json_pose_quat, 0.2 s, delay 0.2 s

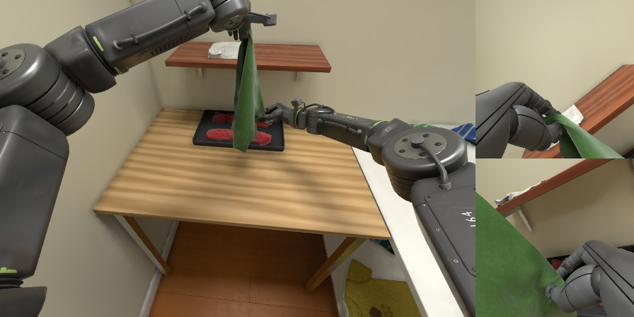R 740 -11 1082, 1 91 -41, 100 -1 0, 0, tips 12 39 101, 14 47 105, 3 47 104, -10 43 103, -24 44 92. L 710 46 1331, 54 -7 -84, -84 1 -55, 0, tips 15 -43 101, 19 -47 107, 3 -37 102, -10 -38 102, -23 -40 92. Base. Head 6 45. Camera 137 8 1472, 71 7 -71, 10 -100 0
{"right": {"position": [0.740, -0.011, 1.082], "rotation": [0.384, -0.596, -0.590, -0.386], "gripper": 0.000, "thumb": [0.012, 0.039, 0.101], "index": [0.014, 0.047, 0.105], "middle": [0.003, 0.047, 0.104], "ring": [-0.010, 0.043, 0.103], "little": [-0.024, 0.044, 0.092]}, "left": {"position": [0.710, 0.046, 1.331], "rotation": [0.178, -0.666, 0.689, -0.225], "gripper": 0.000, "thumb": [0.015, -0.043, 0.101], "index": [0.019, -0.047, 0.107], "middle": [0.003, -0.037, 0.102], "ring": [-0.010, -0.038, 0.102], "little": [-0.023, -0.040, 0.092]}, "base": [0.000, 0.000, 0.000], "head": [0.098, 0.779]}

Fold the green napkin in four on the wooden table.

{"right": {"position": [0.731, -0.027, 1.091], "rotation": [0.346, -0.604, -0.614, -0.371], "thumb": [0.016, 0.059, 0.090], "index": [0.016, 0.032, 0.099], "middle": [0.003, 0.040, 0.101], "ring": [-0.010, 0.042, 0.103], "little": [-0.023, 0.045, 0.092]}, "left": {"position": [0.703, 0.059, 1.328], "rotation": [0.170, -0.668, 0.689, -0.224], "thumb": [0.017, -0.061, 0.090], "index": [0.016, -0.027, 0.097], "middle": [0.004, -0.035, 0.101]}, "head": [0.097, 0.781]}
